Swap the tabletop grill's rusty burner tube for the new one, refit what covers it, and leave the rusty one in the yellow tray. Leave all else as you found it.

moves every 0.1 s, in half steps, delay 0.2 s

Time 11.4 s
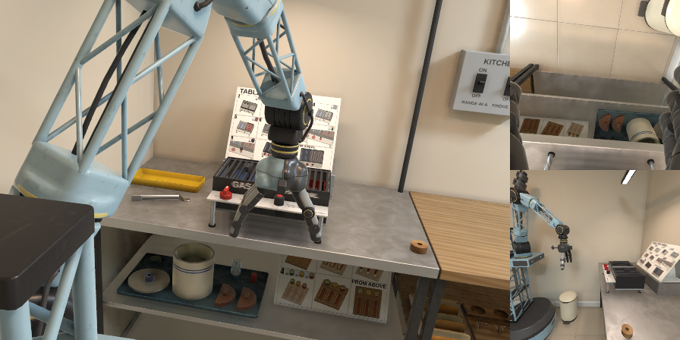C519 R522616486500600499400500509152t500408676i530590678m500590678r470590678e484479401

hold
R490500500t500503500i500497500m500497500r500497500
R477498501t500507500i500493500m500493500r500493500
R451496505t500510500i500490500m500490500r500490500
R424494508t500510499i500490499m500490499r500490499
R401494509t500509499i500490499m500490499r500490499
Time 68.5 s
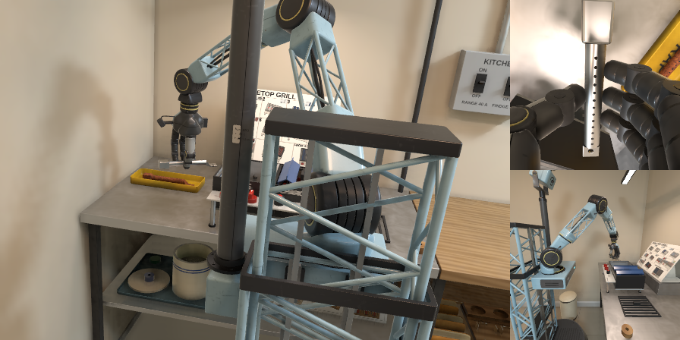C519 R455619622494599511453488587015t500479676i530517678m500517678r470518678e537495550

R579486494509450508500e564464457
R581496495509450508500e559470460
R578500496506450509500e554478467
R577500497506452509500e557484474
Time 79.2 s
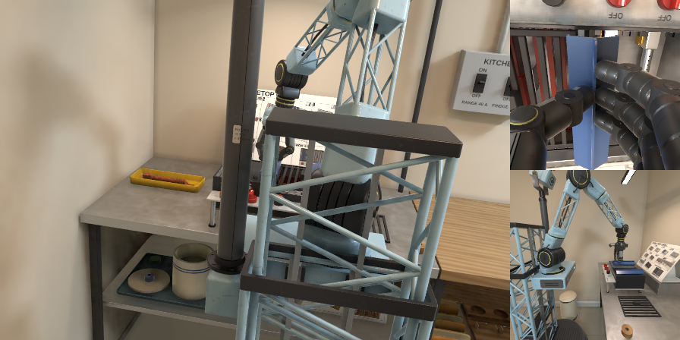C519 R512613609487599502402487515000t500488675i530508678m500509678r470510677e567478524

R416506512503500507500
R448508508
R479506502
hold
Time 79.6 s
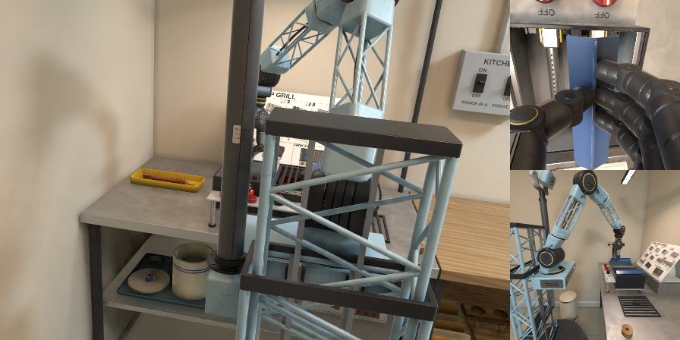C519 R495614611484599502403484515000t500488675i530508678m500509678r470510677e562482532

hold
hold
hold
hold
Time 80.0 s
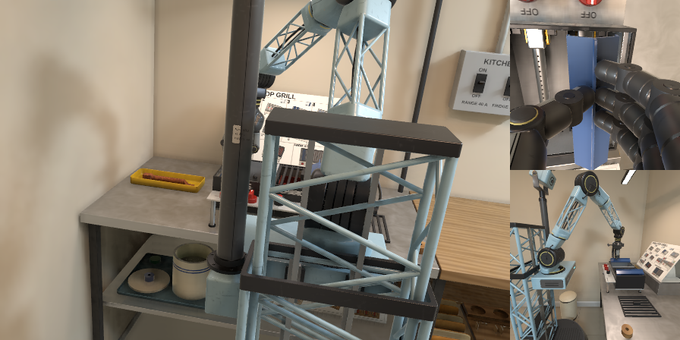C519 R494615611483598502403483515000t500488675i530508678m500509678r470510677e562482532

R499504502502504501500
R497510501503506502500
R497524501
R498536499
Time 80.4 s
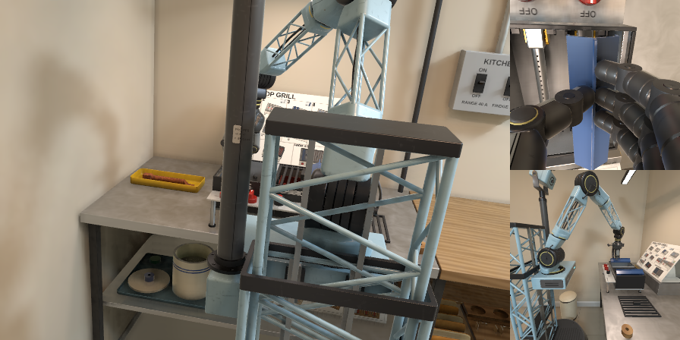C519 R493616612482598504403482517000t500488675i530508678m500509678r470510677e562482532

R500556500500502500500
R500566500
R501558498
R501540498
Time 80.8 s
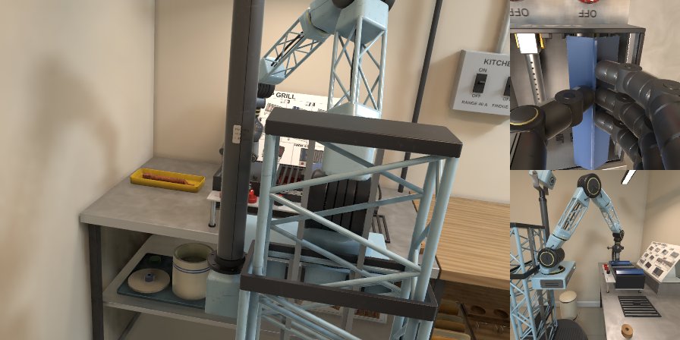C519 R493626612482598504403482518000t500488675i530508678m500509678r470510677e561485538

R506520499
R506508499
R503502499
R501502498
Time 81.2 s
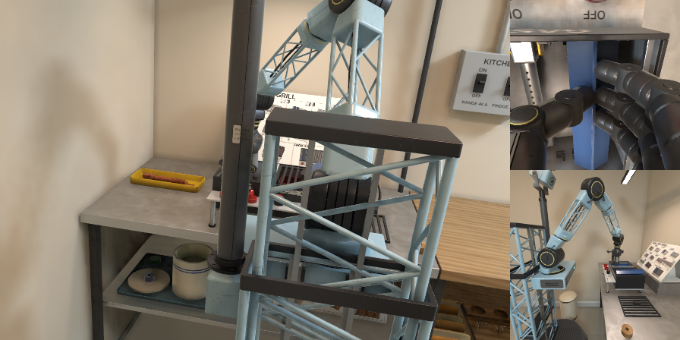C519 R494632612482598504403482518000t500488675i530508677m500509678r470510677e561487541

R500504500
hold
R500500500
hold
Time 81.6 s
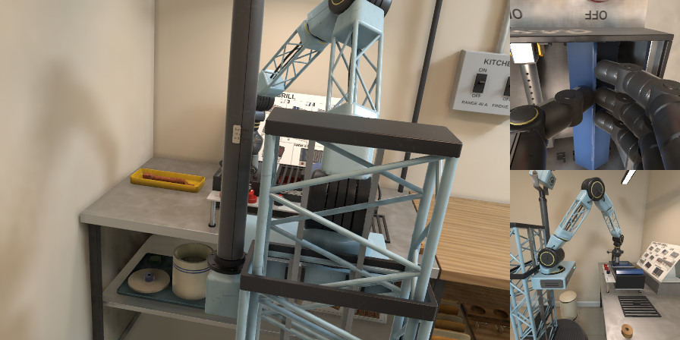C519 R494633611482598504403482518000t500488675i530508677m500509678r470510677e561488542

hold
R500500500t500510496i500495498m500494498r500494498
Rt500500501i500499500m500499500r500499500
Rt500499500i500501500m500501500r500501500
hold
Rt500499499i500501499m500501499r500501499
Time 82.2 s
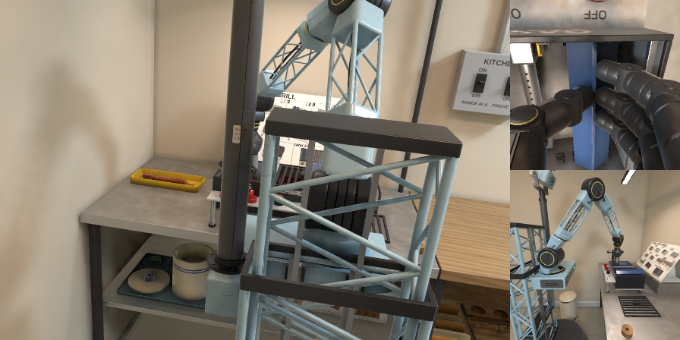C519 R493633611482598504403482518001t500486676i530510678m500511678r470512678e561488542

hold
Rt500497499i500503499m500503499r500503499
Ri500503500m500503500r500503500
Rt500498500i500503500m500503500
Rm500501500
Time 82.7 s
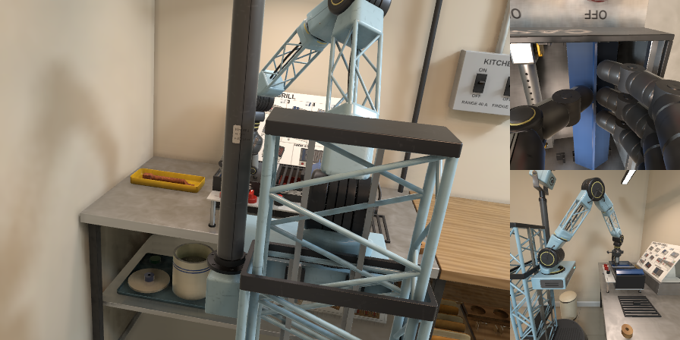C519 R493633611482598504403482518005t500485675i530512677m500513677r470514677e561488542

Ri500502500m500501500r500500501
Rt500499501i500502501
R500492500
R500476500
R503450499
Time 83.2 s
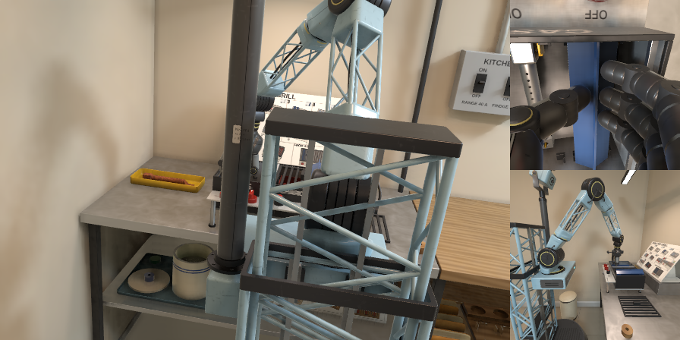C519 R494632612482598504403482518009t500483676i530515678m500515678r470515678e561487541

R506422499
R528414495499500497500
R560422490
R595444485498498496500
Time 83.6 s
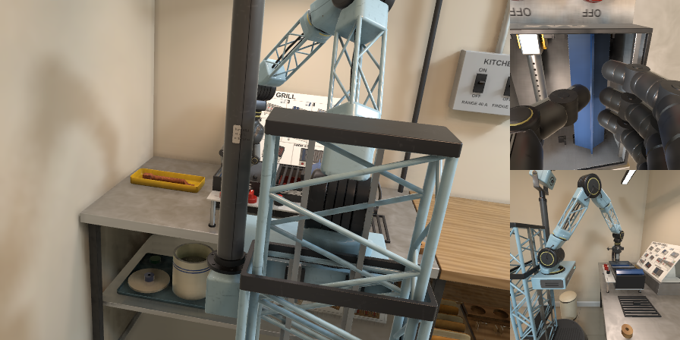C519 R497617611483598505403483518009t500483676i530515678m500515678r470515678e562482533

R622464482496498495500r500501500e542476439
R633482480496500495500
R637494481497500493500
R637500478497500493500
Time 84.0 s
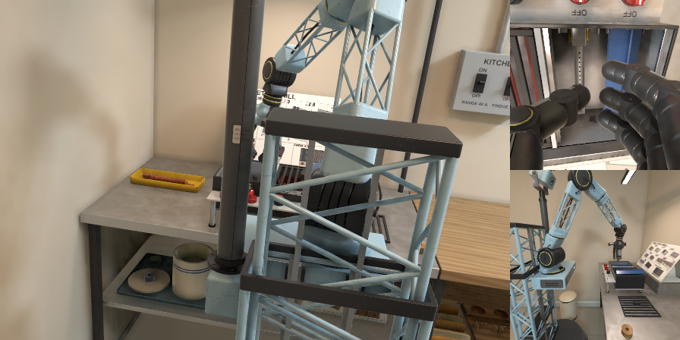C519 R520610608485599504403485518009t500483676i530515678m500515678r470516678e569477520

R637502478497498493500
R634502478497498493500
R627500481497500493500
R603500484
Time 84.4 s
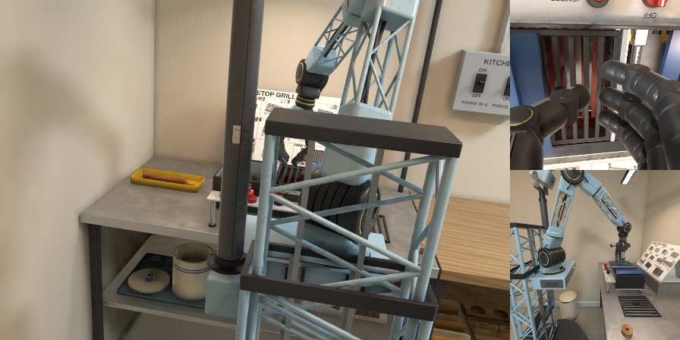C519 R547611603489599502402489516009t500483676i530515678m500515678r470516678e574474511

R573500490498500496500
R541500494
R517500497
R504500498499500497500
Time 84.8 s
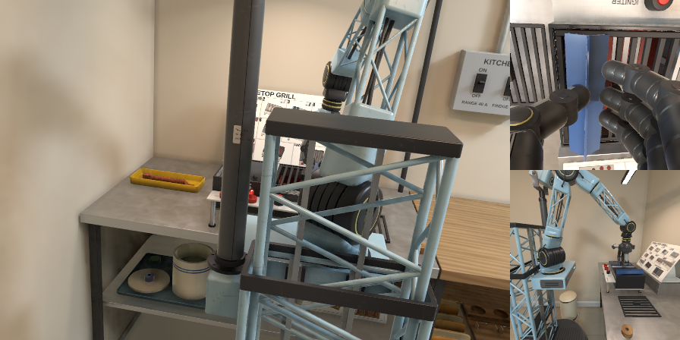C519 R560611601490600501402490517009t500483676i530515678m500515678r470516678e577473507

R500500500
hold
hold
hold
